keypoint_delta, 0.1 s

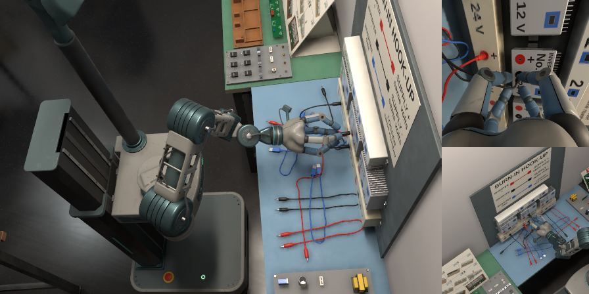R 154 1197 675, 98 18 3, 14 -69 -71, 24, tips 0 -21 157, 22 0 158, 0 22 158, -22 0 158. Base. Camera 1377, -14 87 48, 99 16 0

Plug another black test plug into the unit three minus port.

R502501499501492495498504507t500504500i495500500m500495500r505500500 B500500500
